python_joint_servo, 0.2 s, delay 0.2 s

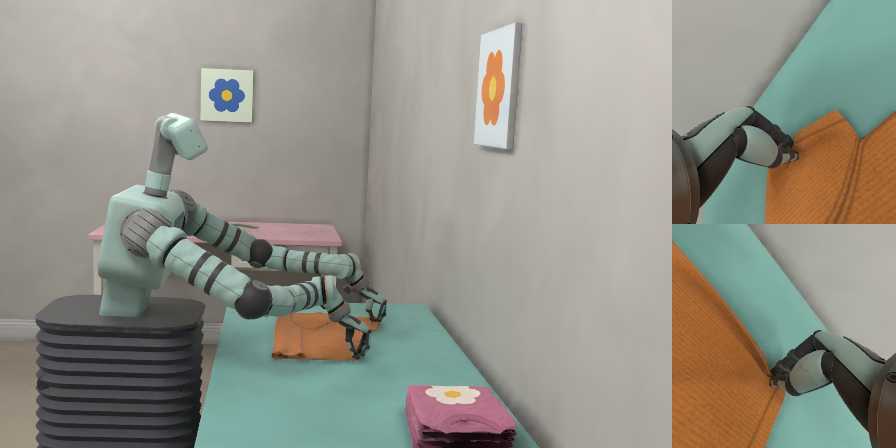R joints 66 32 -59 79 52 -85 88, 626 -97 13, 1 -5 -100, 100 -4 2, 0, tips 11 30 104, 18 40 105, 4 40 105. L joints 63 31 -33 53 51 -65 40, 714 233 14, 2 5 -100, -100 5 -2, 0, tips 13 -32 105, 18 -43 106, 4 -39 104. Torso joints 194. Base. Camera 408 -2089 656, 7 99 -14, 100 -7 4
right.servo_j([1.153, 0.552, -1.026, 1.387, 0.905, -1.480, 1.541])
right.gripper.move(0.000)
right.move_thumb(0.011, 0.030, 0.104)
right.move_index(0.018, 0.040, 0.105)
right.move_middle(0.004, 0.040, 0.105)
left.servo_j([1.094, 0.533, -0.582, 0.928, 0.887, -1.134, 0.699])
left.gripper.move(0.000)
left.move_thumb(0.013, -0.032, 0.105)
left.move_index(0.018, -0.043, 0.106)
left.move_middle(0.004, -0.039, 0.104)
torso.move(0.194)
base.move(0.000, 0.000, 0.000)

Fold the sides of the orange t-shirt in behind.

right.servo_j([1.154, 0.559, -1.022, 1.406, 0.909, -1.498, 1.550])
right.move_thumb(0.018, 0.068, 0.083)
right.move_index(0.014, 0.016, 0.090)
right.move_middle(0.005, 0.027, 0.097)
left.servo_j([1.090, 0.554, -0.568, 0.991, 0.905, -1.198, 0.731])
left.gripper.move(0.001)
left.move_thumb(0.019, -0.071, 0.082)
left.move_index(0.014, -0.017, 0.091)
left.move_middle(0.004, -0.030, 0.098)
